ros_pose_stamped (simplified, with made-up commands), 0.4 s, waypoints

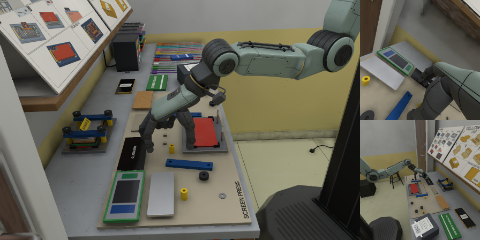R 678 -5 65, 2 -2 -100, 94 -33 3, 86, tips 20 4 149, 31 108 150, 8 109 150, -13 49 80. Base. Camera 853 602 504, -28 -82 -50, -94 34 -3
pose: {position: {x: 0.6778, y: -0.0049, z: 0.0651}, orientation: {x: 0.815, y: 0.579, z: 0.004, w: 0.013}}
gripper: {position: 0.0860}
thumb: {thumb_x: 0.0198, thumb_y: 0.0035, thumb_z: 0.1489}
index: {index_x: 0.0306, index_y: 0.1081, index_z: 0.1503}
middle: {middle_x: 0.0081, middle_y: 0.1091, middle_z: 0.1503}
ring: {ring_x: -0.0133, ring_y: 0.0488, ring_z: 0.0797}
base: {forward: 0.0000, left: 0.0000, turn_left: 0.000}

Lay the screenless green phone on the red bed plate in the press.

pose: {position: {x: 0.8149, y: 0.0828, z: 0.0676}, orientation: {x: 0.815, y: 0.579, z: 0.010, w: 0.013}}
gripper: {position: 0.0861}
thumb: {thumb_x: 0.0199, thumb_y: 0.0028, thumb_z: 0.1489}
index: {index_x: 0.0306, index_y: 0.1083, index_z: 0.1503}
middle: {middle_x: 0.0081, middle_y: 0.1093, middle_z: 0.1503}
ring: {ring_x: -0.0133, ring_y: 0.0487, ring_z: 0.0791}
base: {forward: 0.0000, left: 0.0000, turn_left: 0.001}
